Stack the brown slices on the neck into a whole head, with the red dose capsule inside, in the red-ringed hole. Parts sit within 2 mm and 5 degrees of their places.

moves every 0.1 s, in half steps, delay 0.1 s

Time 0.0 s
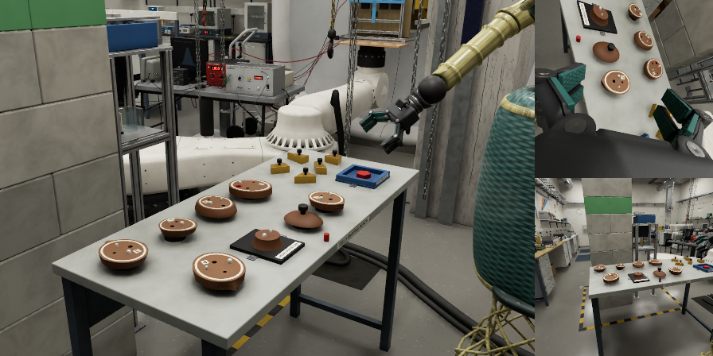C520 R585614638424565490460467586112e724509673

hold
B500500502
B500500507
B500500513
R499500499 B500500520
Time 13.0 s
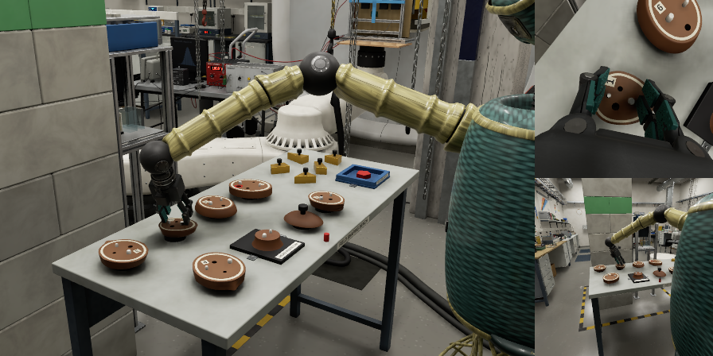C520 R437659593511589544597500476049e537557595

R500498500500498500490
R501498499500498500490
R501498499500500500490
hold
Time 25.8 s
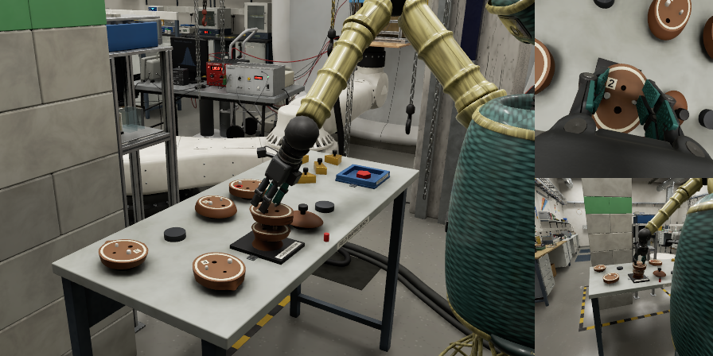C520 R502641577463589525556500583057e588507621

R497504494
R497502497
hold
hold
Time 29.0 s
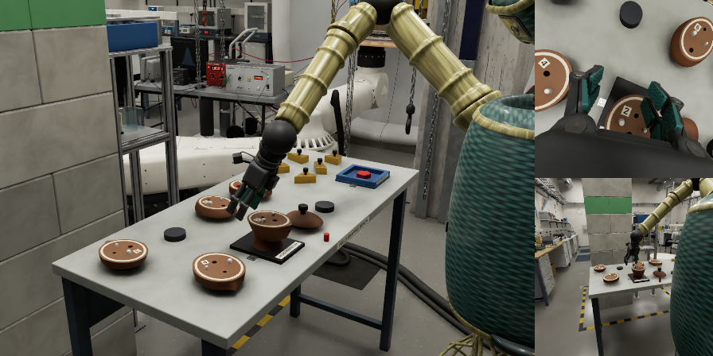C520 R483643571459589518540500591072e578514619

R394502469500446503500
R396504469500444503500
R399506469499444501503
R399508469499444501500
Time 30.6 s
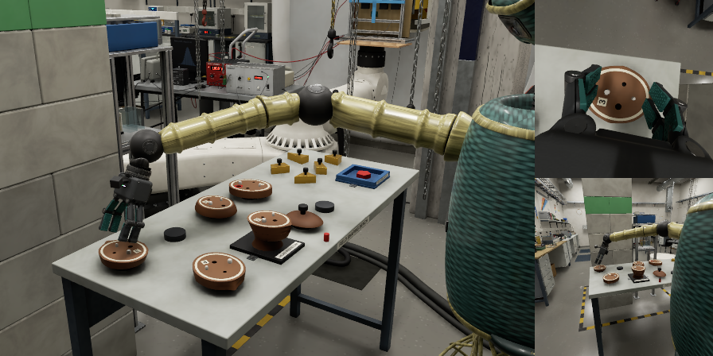C520 R407651548469589467428500569078e536582609

hold
R500500500
hold
hold
hold
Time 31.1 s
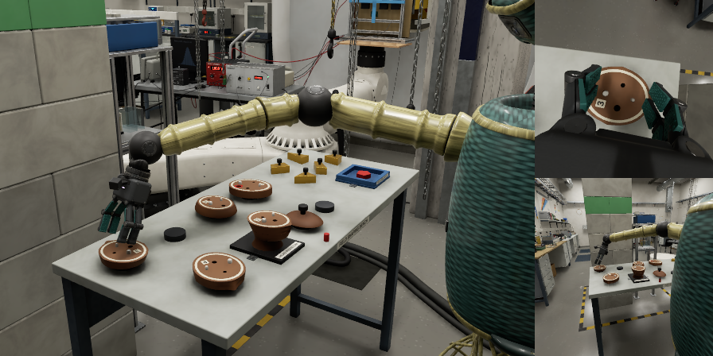C520 R406652548468589467428500569078e536582609

R500512497500500500497
R499524496
R499530496
R499524499
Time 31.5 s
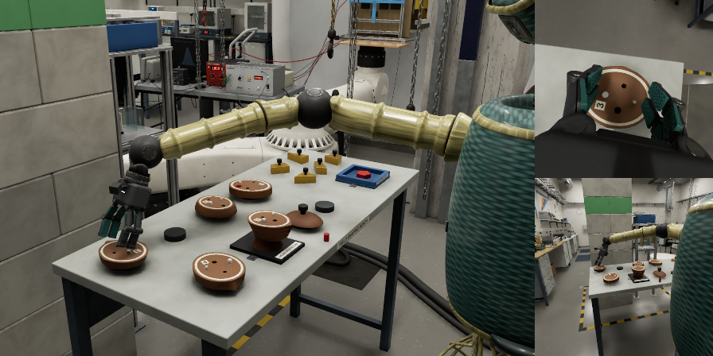C520 R406656548468589467428500569075e535584609

R500516500
R501508499
R501504499
hold
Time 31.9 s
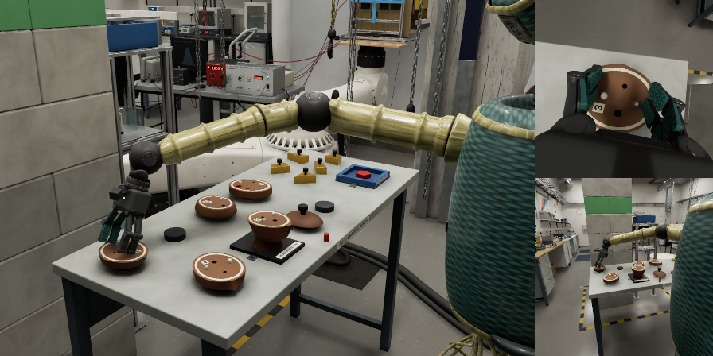C520 R406659548468589467428500569075e535586608

R500500500500498500460
R500500500500498500460
R500500500500500500460
R500500500500500500490
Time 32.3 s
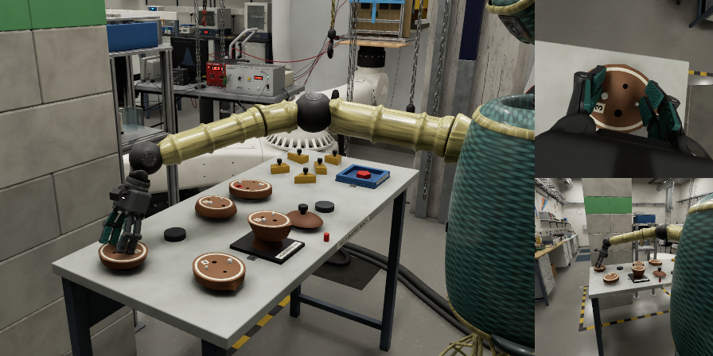C520 R406659548469589467427500569065e535586608

R500500500500500500490
R500500500500500500490
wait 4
R500502500
hold
hold
R507486501500504500500
R516470504500508500500
R535452509500524500500
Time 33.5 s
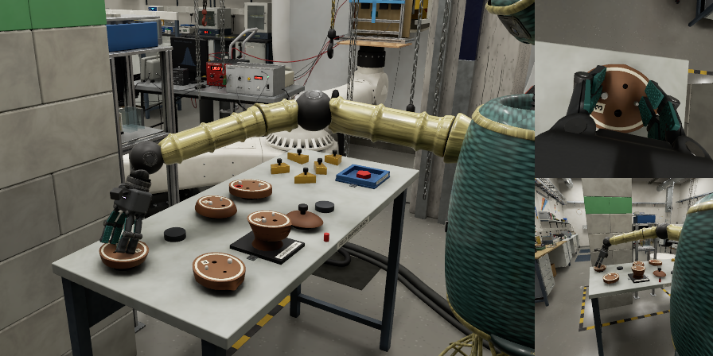C520 R407658548468589468429500570065e535585609

R554444513500542500500
R562450516500552500500e543382528
R561462515500558500500e540376502
R557472516500562497500e535382481
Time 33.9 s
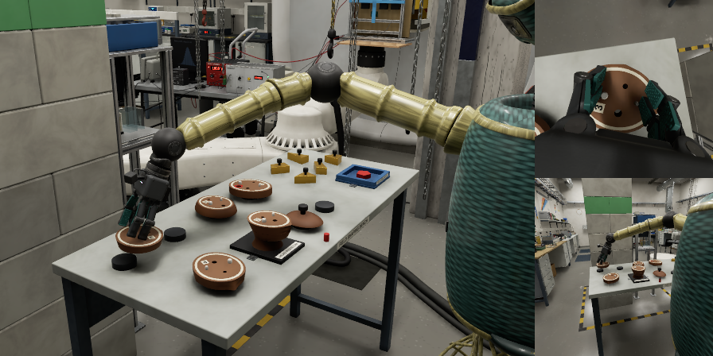C520 R418648551458589479455500589065e543566616

R554474516500562497500
R555474520501564499500
R557476522501568499500
R555478518501572499500
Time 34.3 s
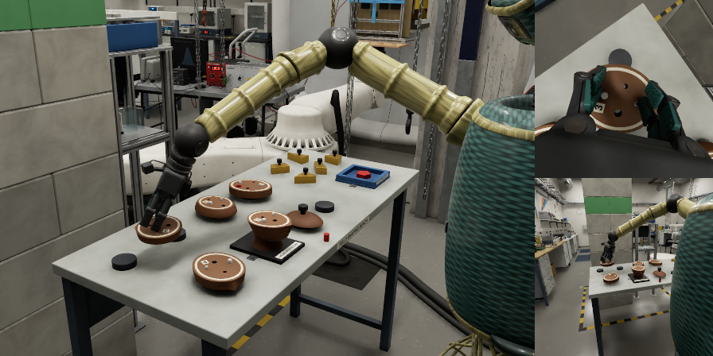C520 R430643555454589500501501600065e550542610

R554480516501572499500
R553480515501570499500
R555482515501570499500e510446426
R557482513501572499500e509454431
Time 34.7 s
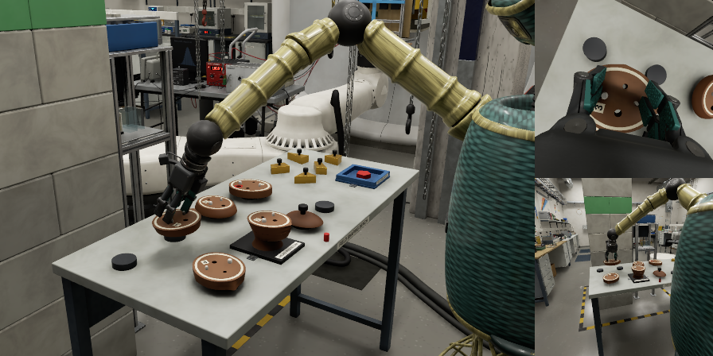C520 R442639560460589523552501586065e554525595

R557484513500572500500e508466440
R560486513499570499500e508474449
R562486513500570497500
R562486513501570499500
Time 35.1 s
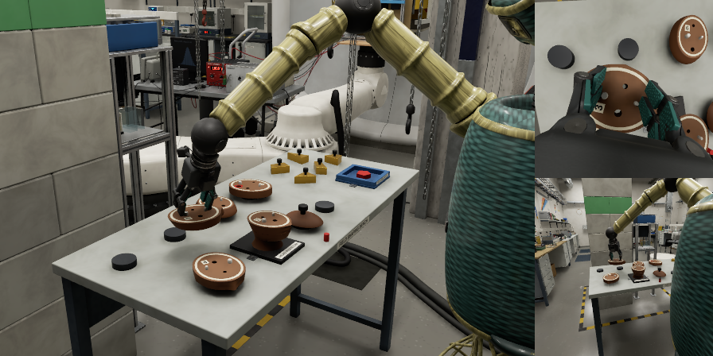C520 R455637564478589540588501548065e557516583

R564488509501570499500
R568488510499570499500
R571488510499570499500
R577490510499568499500
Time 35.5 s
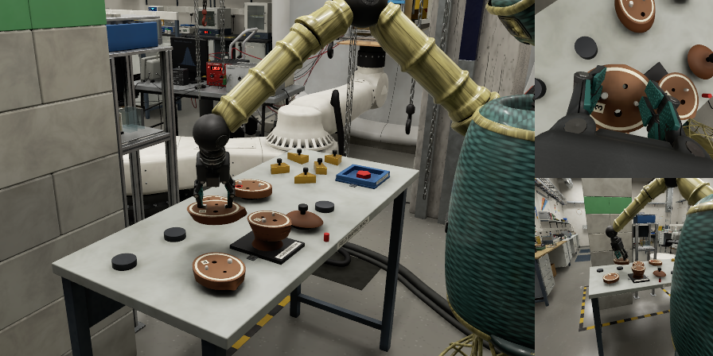C520 R470634567501589545600501497065e559512576

R581492509500564497500
R579496507500556497500
R571498508499546499500
R557504505499530499500
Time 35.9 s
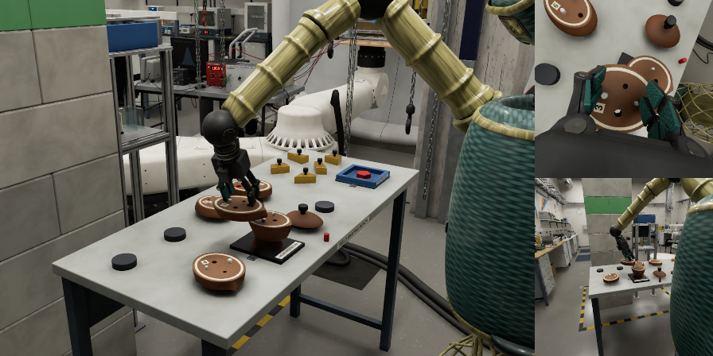C520 R487633570520589541589501454065e563507576

R537508502499514499500
R520510500499506499500
R510508498
R503504497
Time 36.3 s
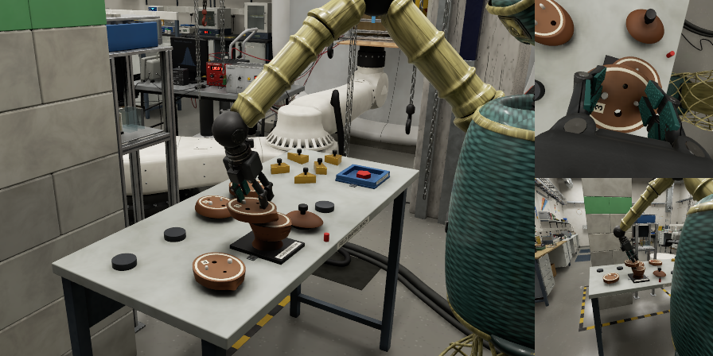C520 R494636571525589538583500444065e566505577

R500500497
hold
hold
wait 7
R510500504
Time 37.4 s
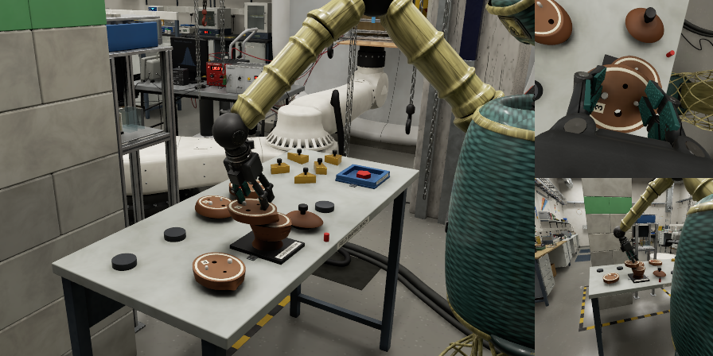C520 R494636571525589537583500444065e566505577

R520502511
R529502517
R533502518
R531502517500498500500
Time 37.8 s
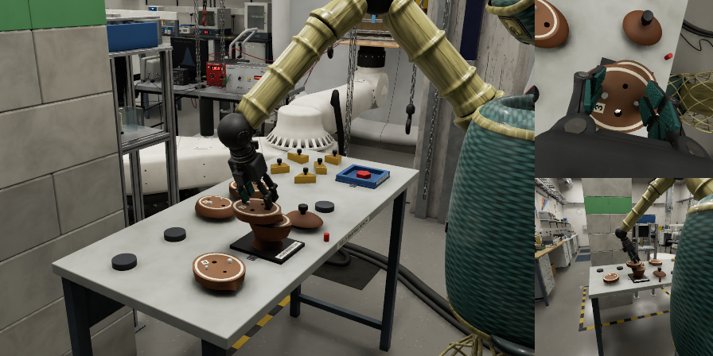C520 R498637573525589537583500444065e568504579

R529500517
R523500514
R516502510
R507506504
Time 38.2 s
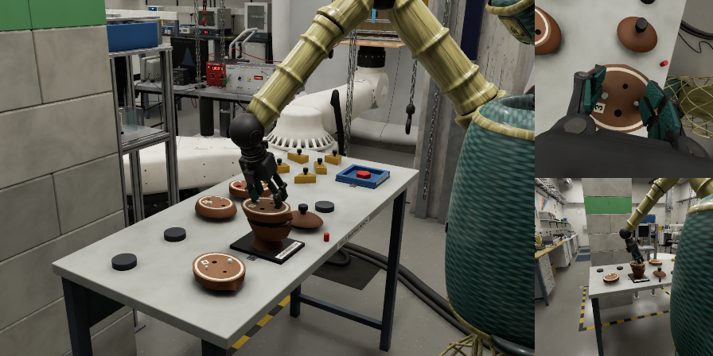C520 R504638577524589538584500445065e571502581

R501508499
R500510497
R500510500
R500508500
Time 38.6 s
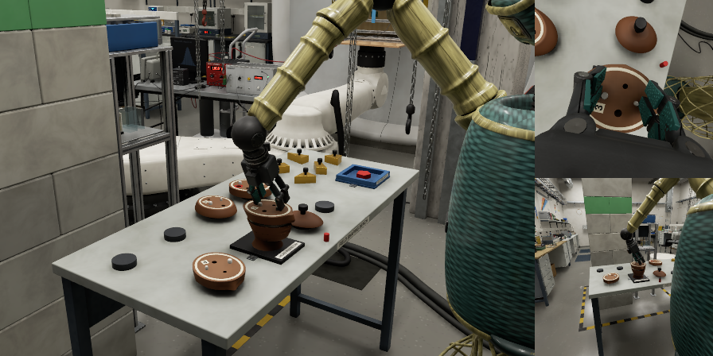C520 R505640577525589538584500445065e570502581

R500506500
hold
hold
R500504500500500500515
